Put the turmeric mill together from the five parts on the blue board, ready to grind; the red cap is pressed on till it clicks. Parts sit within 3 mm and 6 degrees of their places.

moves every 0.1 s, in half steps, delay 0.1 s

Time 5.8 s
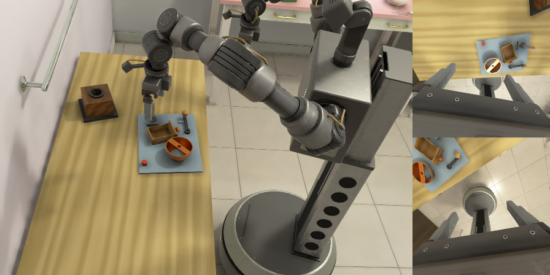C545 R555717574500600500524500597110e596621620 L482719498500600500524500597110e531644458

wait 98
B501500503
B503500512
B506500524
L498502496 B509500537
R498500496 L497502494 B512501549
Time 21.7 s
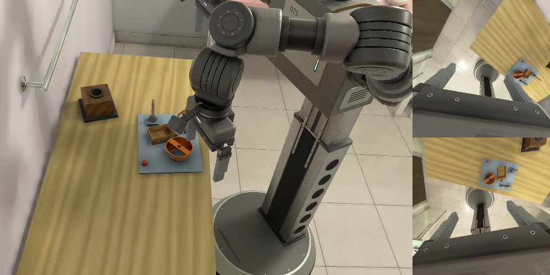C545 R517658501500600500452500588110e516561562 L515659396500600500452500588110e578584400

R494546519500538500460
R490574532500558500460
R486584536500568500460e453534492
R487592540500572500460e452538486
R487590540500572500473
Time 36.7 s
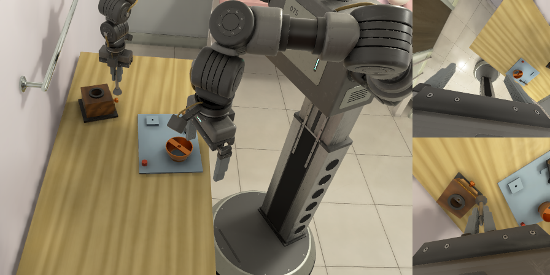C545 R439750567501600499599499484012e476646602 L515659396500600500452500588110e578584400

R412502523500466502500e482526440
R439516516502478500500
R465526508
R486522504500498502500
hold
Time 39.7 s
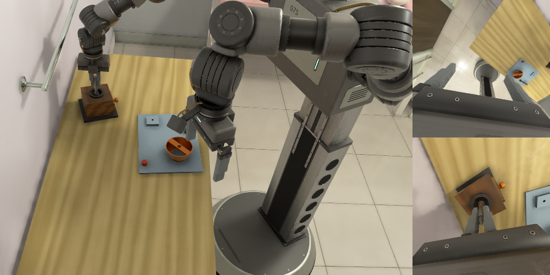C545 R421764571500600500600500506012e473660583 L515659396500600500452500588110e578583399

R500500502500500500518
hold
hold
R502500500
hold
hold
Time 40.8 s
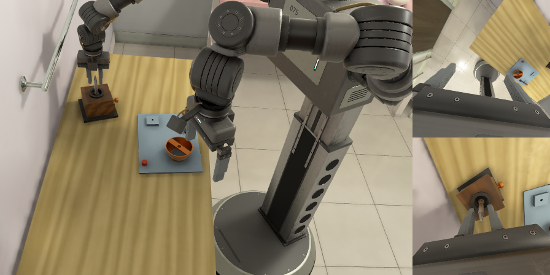C545 R421759572500600500600500507030e473656586 L515659396500600500452500588110e578583399

R535446477504486499500
R562468462504482499500
R584488445504478499500
R595502438506476501509
R599510435506474501500
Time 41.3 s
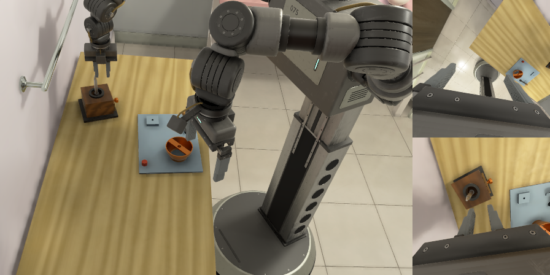C545 R431748565499600503598500519030e473645594 L515659396500600500452500588110e578583399

R599516435506474501500
R600520433506474501500
R598524433506476501500
R597526435506476501500e489512447
R597526435504474501500
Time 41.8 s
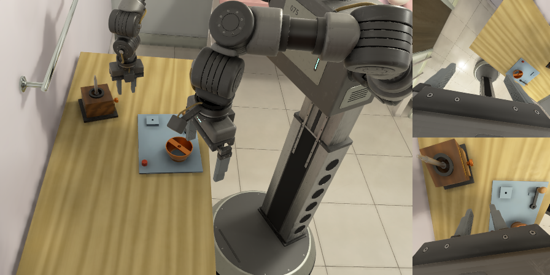C545 R455751549496600508592500539039e472646590 L515659396500600500452500588110e578583399

R599530435504474501500
R595532438506476501500
R595536438506476501500
R595536438504474503500
R595540438504474503500
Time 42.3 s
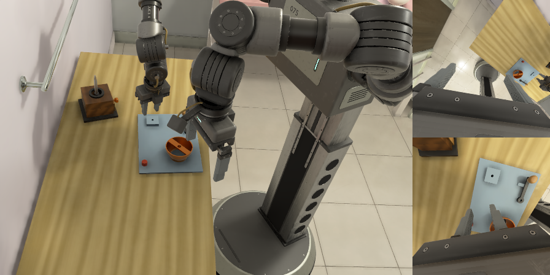C545 R478759533492599512582500558039e471653571 L515659396500600500452500588110e578584400

R593544438504474503500e520548387
R587550441504476503500
R582554443504476503500
R561556458502484504500
R539552475500490502500
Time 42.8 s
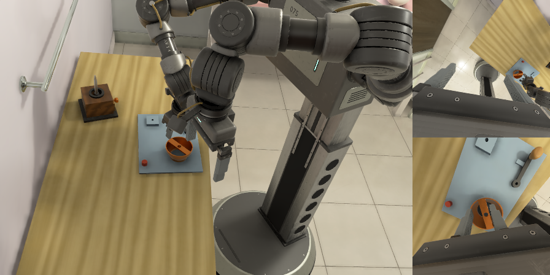C545 R500770519486598513567499574039e476666545 L515659396500600500452500588110e578584400

R517534492
R504514499
R500502500
hold
hold
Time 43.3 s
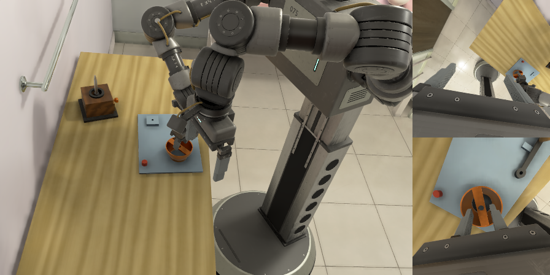C545 R505778515485598513564500577039e480673539 L515659396500600500452500588110e578584400

hold
R498512502
R495526505
R495530507
R495522505
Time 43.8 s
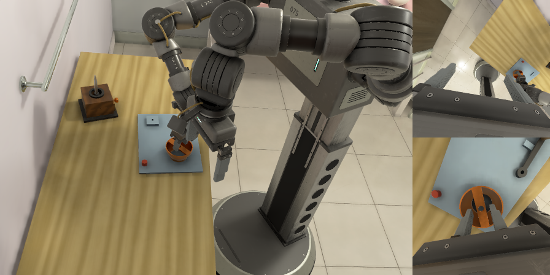C545 R505780515485598513564500577039e481674540 L515659396500600500452500588110e578584400

R498512502
R500504500
hold
R500498500500500500462
hold
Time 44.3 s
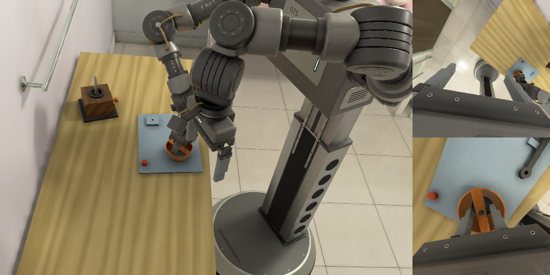C545 R505783516485598513564500577039e481676541 L515659396500600500452500588110e578584400

R500500500
hold
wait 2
R500496500
R494476503
R485452510500502500500
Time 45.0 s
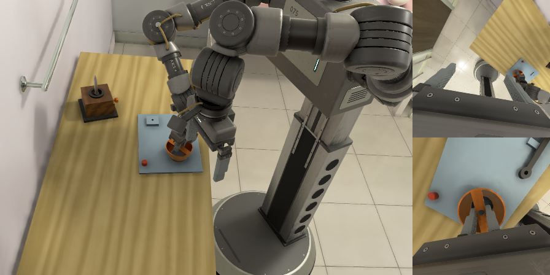C545 R505783516485598513564500577021e481676540 L515659396500600500452500588110e578584400

R465432525500504500500
R443424540500508500500
R426426550500512500500
R420432554500516500500
R416438555502516500500e476430580
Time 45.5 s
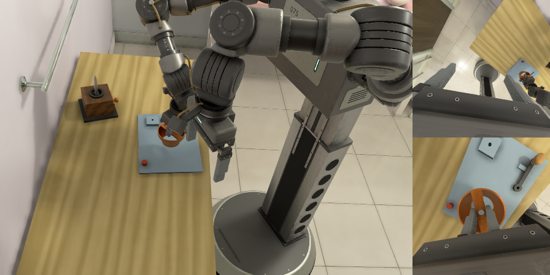C545 R494768523486598513568500574021e474663551 L515659396500600500452500588110e578584400

R415440557502516502500
R413442557502514502500
R415446559500514500500
R413448559500516500500
R409452562500516500500
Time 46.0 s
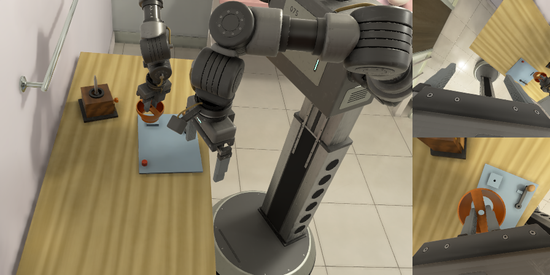C545 R474753536487598516577500564021e470648572 L515659396500600500452500588110e578584400

R409454560500516500500
R407456560500516502500
R407458560500516502500
R407464562500514502500e508472533
R407470562500514500500 Le500500500
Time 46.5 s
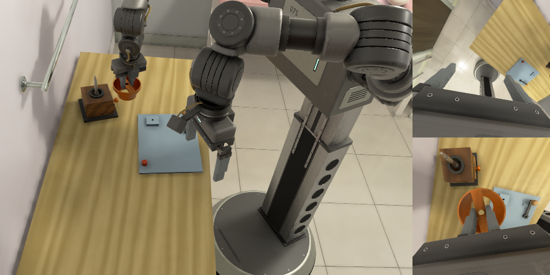C545 R451742552490598517585500553021e472639587 L515659396500600500452500588110e578584400

R405476564502514500500
R401488565500516500500
R407510562500516502500
R424532550500514502500
R448552535502510502500
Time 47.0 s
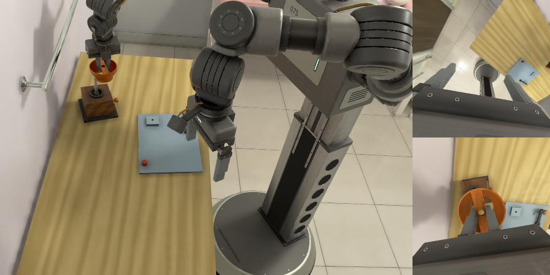C545 R428738567492598518591499542021e472638589 L515659396500600500452500588110e578584399

R474564519502506502500
R491564505500504502500
R500542498
hold
hold
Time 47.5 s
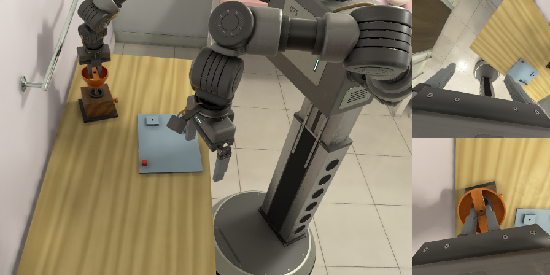C545 R420752572493598519593500536021e471649582 L515659396500600500452500588110e578584400

hold
hold
hold
R502502500
R502506500
R502510500
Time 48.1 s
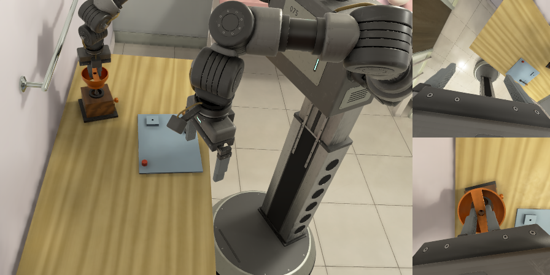C545 R421752572493598519593500536021e471649582 L515659396500600500452500588110e578584400

R500510500
R500510500
R500510500
R500510500
R500510500
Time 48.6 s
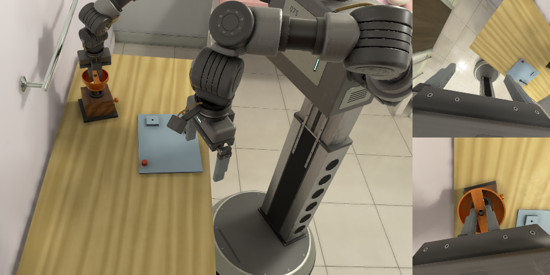C545 R421755572493598519593500536021e471651581 L515659396500600500452500588110e578584400

R500512498
R502512500
R502510500
R500510500
R500510500
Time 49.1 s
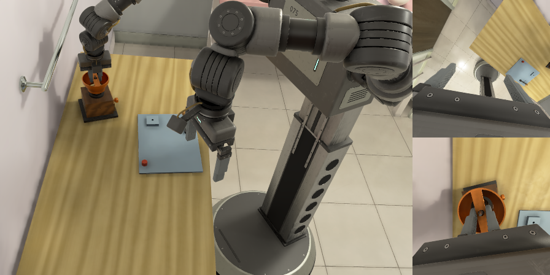C545 R421758572493598519593500536021e471653580 L515659396500600500452500588110e578584400

R500510500
R500510500
R500510500
R500510500
R502510500
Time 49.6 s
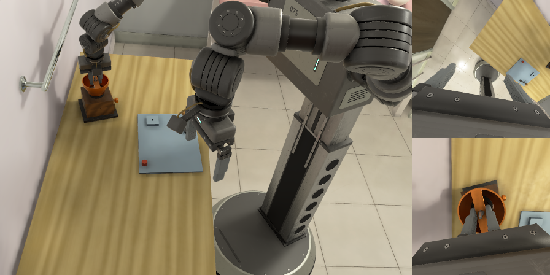C545 R420761572493598519593500536021e471656579 L515659396500600500452500588110e578584400

R502512500
R502512500
R500510500
R500508500
R500506500
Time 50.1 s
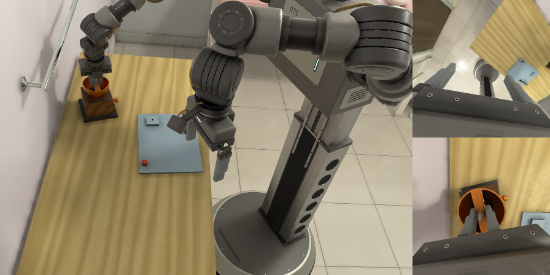C545 R420764572493598519593500536021e472658578 L515659396500600500452500588110e578584400

hold
hold
R500500500500500500518
hold
hold
hold
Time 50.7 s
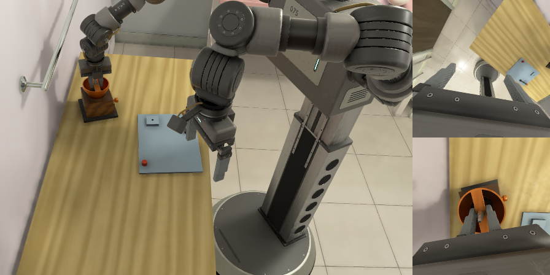C545 R420764572493598519593500536031e472659577 L515659396500600500452500588110e578584400

R500494500
R502470500
R502442500500502500500
R506432501500518500500
R514438500500538500500
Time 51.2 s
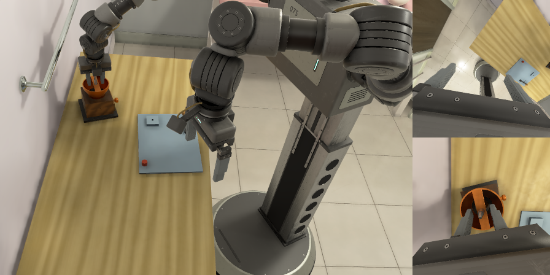C545 R421759572493598519593500536039e471655580 L515659396500600500452500588110e578584400

R524452499500554500500
R532462498498560498500
R538472499498566498500
R546480498498572500500
R554486497498576500500
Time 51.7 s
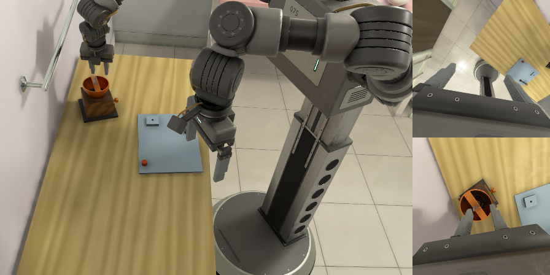C545 R426748572501598519600500494039e471648585 L515659396500600500452500588110e578584400

R556490497498576500500
R556494497498576500500e507492537
R558498495498578500500e507494539
R558500495498580500500e509492541
R556504495498578500505e514502547
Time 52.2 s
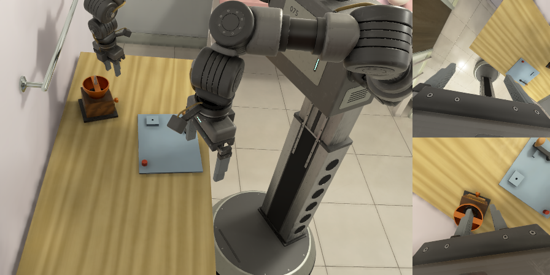C545 R440745571511598514576501435039e473647594 L515659396500600500452500588110e578584400

R556506493498578500500e514506547
R556510493500578500500e520516550
R554508493500580502500e520512550
R552510495500578502500
R552512495498578502500
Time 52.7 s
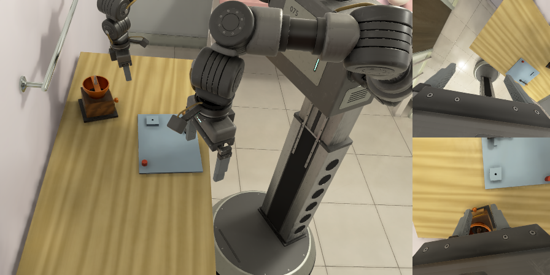C545 R453747569516599504520501402044e477649606 L515659396500600500452500588110e578584400

R552514495498578500500
R552514495500578502500
R550514496500578502500
R550516494500578502500
R550516496500578500500
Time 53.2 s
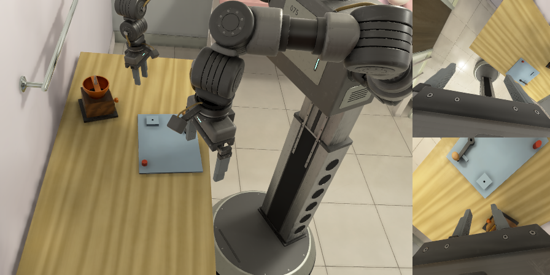C545 R466750568513599494456500410044e484653618 L515659396500600500452500588110e578584399

R550518496500578500500
R548518496500578500500e520508528
R548518496500578500500e517508522
R546518496500578500500e514508516
R548520498502578500500
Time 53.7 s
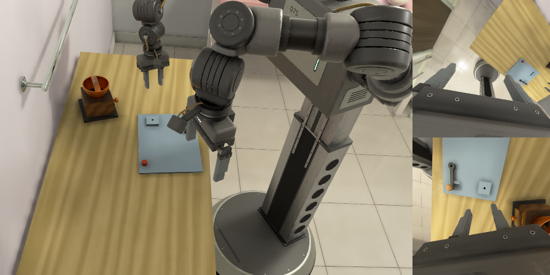C545 R478755567506599488410500456044e489655625 L515659396500600500452500588110e578584400

R548522498502578500500
R548524498502578500500
R546524498502578500500
R546524498502578500500
R546524498500578500500
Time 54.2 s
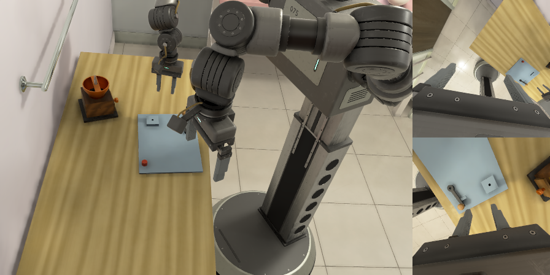C545 R489760567498599489402500521044e492660627 L515659396500600500452500588110e578584400

R544526498500576500500
R544526498502576500500
R544528500502578498500e489528475
R542530501500578498500
R542532501500578498500
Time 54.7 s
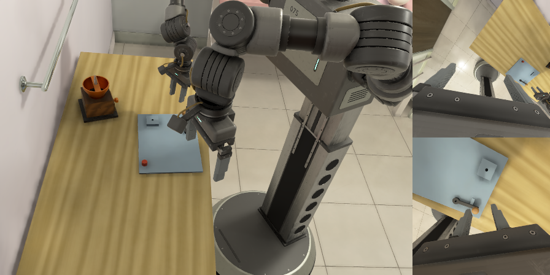C545 R500766566492599494435499576044e491667624 L515659396500600500452500588110e578584400

R540536499500574498500
R532542500500552500500
R524546499500528500500
R514532500
R506512499500504500500
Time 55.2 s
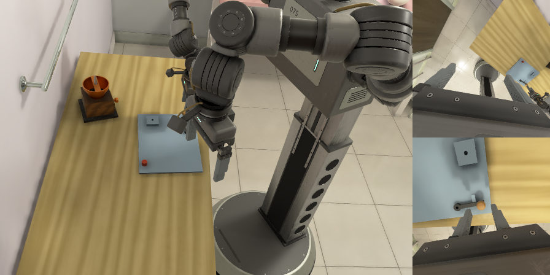C545 R509776566491600498480500598044e491676618 L515659396500600500452500588110e578584400

hold
R500500500
hold
hold
R498518500
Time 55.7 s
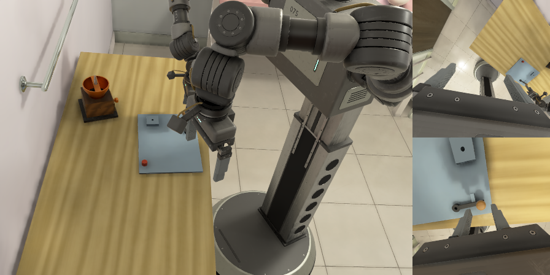C545 R509778566491600499482500598044e491677618 L515659396500600500452500588110e578584400

R496536499
R496546499
R498540498500498498500e503516490
R498530500
R498520500500500500500
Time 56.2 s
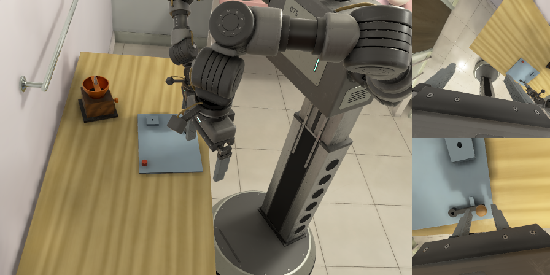C545 R509785566491600499482500598044e492681617 L515659396500600500452500588110e578584400

R500512500
hold
R500500500
R500498500500500500460
R500498500500500500460
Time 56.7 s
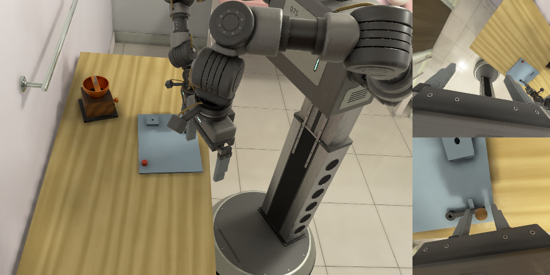C545 R508788566491600499482500598044e493682616 L515659396500600500452500588110e578584400

R500500500500500500460
R500500500500500500465
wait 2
R500496500
R494476503
R484452504
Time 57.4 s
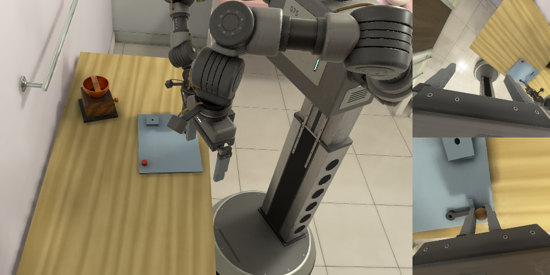C545 R508788566491600499482500598024e493682616 L515659396500600500452500588110e578584400

R457434510500498500500
R432428517500496500500
R410430521500496500500
R404436524500494500500
R398440525500494500500
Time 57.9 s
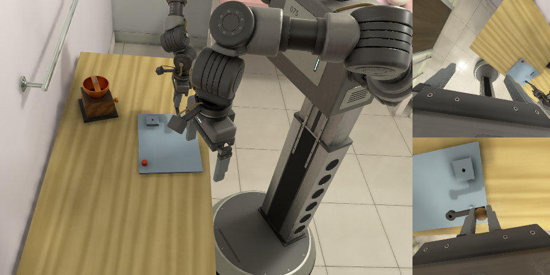C545 R497774569491600498480500598024e491670622 L515659396500600500452500588110e578584400

R398444525500494500500e498448518
R396446525500494502500
R394448525500494502500
R396450525500494500500
R394452525500494500500
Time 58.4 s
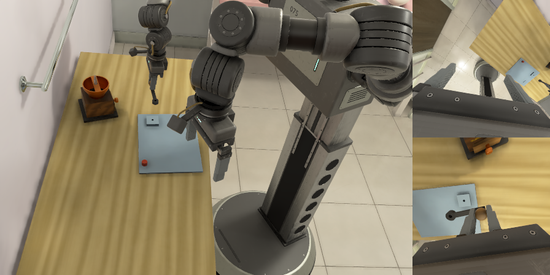C545 R471760575491600498474500597024e491658627 L515659396500600500452500588110e578584400

R394456525500494502500
R394458525500494502500
R392458526500494502500
R390460526500494502500
R388464526502492502500e465484450
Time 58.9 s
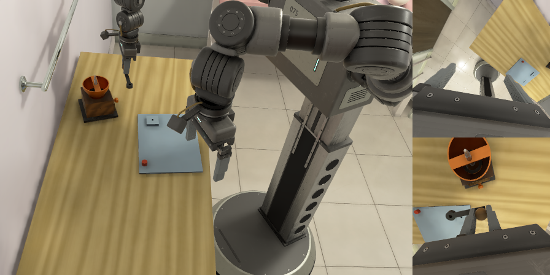C545 R445749582491600497469501595024e488654624 L515659396500600500452500588110e578584400

R388470526e460486437
R392480524502494500500e460492422
R402492523500494500500e459504413
R430510517500496502500
R457524511
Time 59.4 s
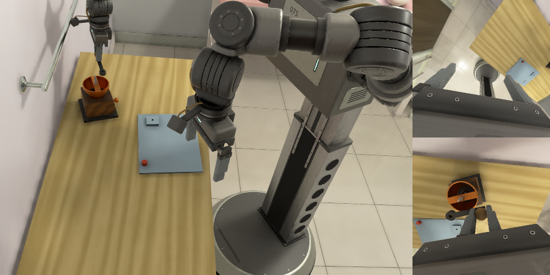C545 R419743588492600496464501593024e479652608 L515659396500600500452500588110e578584400

R485524506
R496510502
hold
hold
hold
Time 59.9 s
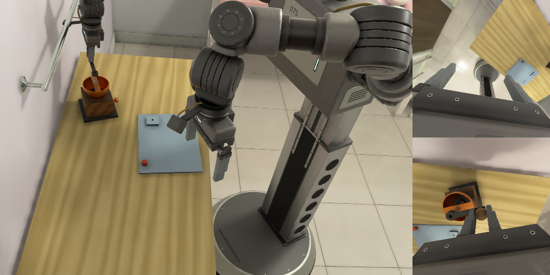C545 R413746589491600496464500593024e476655601 L515659396500600500452500588110e578584400

hold
R500500500
R500502500
R498506500
R498508500
R500510500
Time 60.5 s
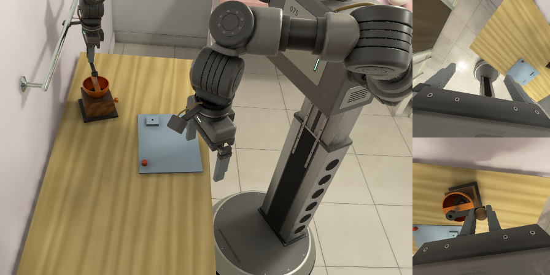C545 R413747589491600496464500593024e476655600 L515659396500600500452500588110e578584400

R502510500
R502510500
R500508500
R500508500
R500508500
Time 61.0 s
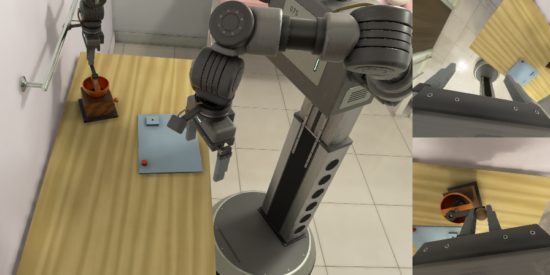C545 R413750589491600496464500593024e476657599 L515659396500600500452500588110e578584400

R500510498
R500510500
R500510500
hold
hold
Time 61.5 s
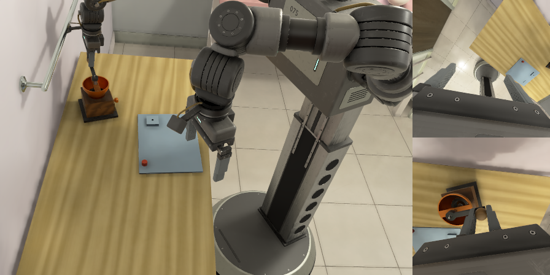C545 R413752589491600496464500593024e476659597 L515659396500600500452500588110e578584400

hold
R500500500500500500518
hold
hold
hold
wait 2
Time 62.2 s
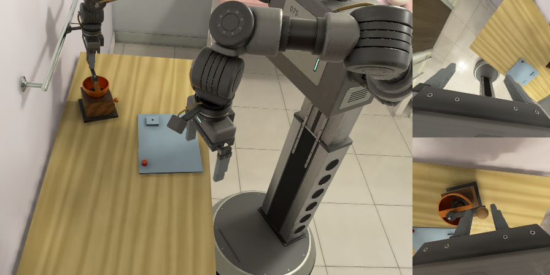C545 R413752589491600496464500593042e476659597 L515659396500600500452500588110e578584400

R502486500
R502462500
R509446489
R521452471500498500500
R540472447502496498500
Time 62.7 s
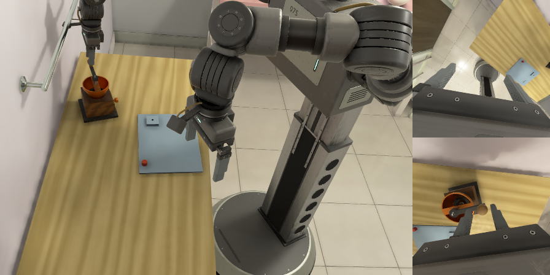C545 R413747588491599496464500593042e476655600 L515659396500600500452500588110e578584400

R555490423502494498500
R567508405502492498500e503498510
R570518402501492496500
R570522398499492496497
R570526402499492496500
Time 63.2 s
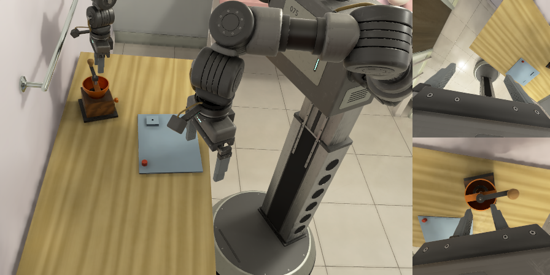C545 R426745570492600497459499591042e477653605 L515659396500600500452500588110e578584400

R569530405499492496500
R570534402501492496500e488522453
R569536405501492496500e487522445
R569538405502492498500
R567540407502492498500
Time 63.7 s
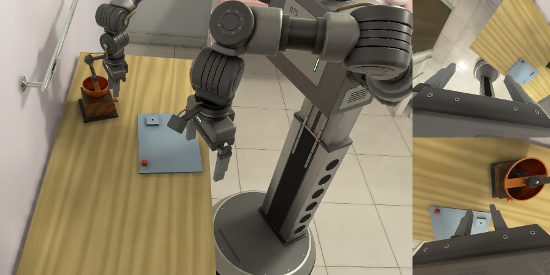C545 R443752547495600498453500588039e475658595 L515659396500600500452500588110e578584400

R567542405500492498500
R565546409499492496500
R565548409501490496500
R563552411501490496500e505538413
R563558411502492498500e511540410
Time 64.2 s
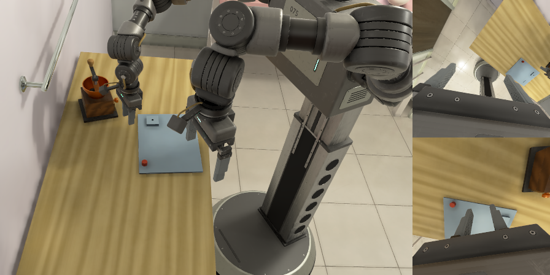C545 R459763524498600499447500585039e474668578 L515659396500600500452500588110e578584400

R560564418502492498500e517544413
R557572424502492498500
R545574438500494498500
R529570462500496500500
R514552482
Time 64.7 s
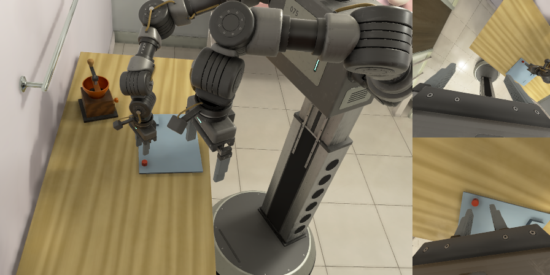C545 R473779504500600500441500581039e479679556 L515659396500600500452500588110e578584400

R505526493
hold
hold
hold
R498514500
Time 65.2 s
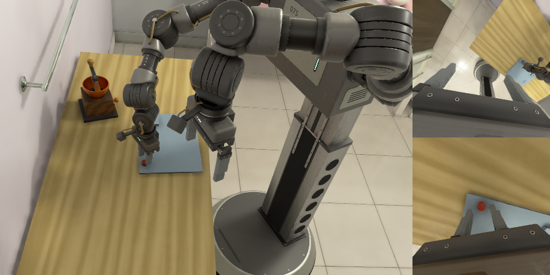C545 R475786502500600500441500580039e481684553 L515659396500600500452500588110e578584400

R498528500
R500532502
R500524500
hold
R500504500
